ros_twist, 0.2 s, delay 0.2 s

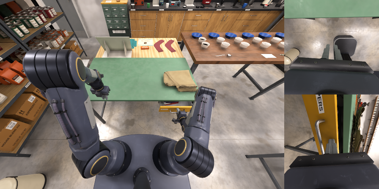R 450 -347 753, 92 2 -40, 40 -1 92, 0. L 431 278 992, 1 0 -100, -10 -99 0, 14. Base. Head 0 55. Camera 43 0 1590, 57 0 -82, 0 -100 0

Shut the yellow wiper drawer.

right_twist: {linear: {x: 0.069, y: -0.001, z: -0.003}, angular: {x: 0.04, y: -0.14, z: 0.01}}
right_gripper: {position: 0.000}
left_twist: {linear: {x: 0.000, y: 0.000, z: 0.000}, angular: {x: 0.00, y: 0.00, z: 0.00}}
left_gripper: {position: 0.014}
cmd_vel: {linear: {x: 0.000, y: 0.000}, angular: {z: 0.00}}
head: {pan: 0.00, tilt: 0.00}
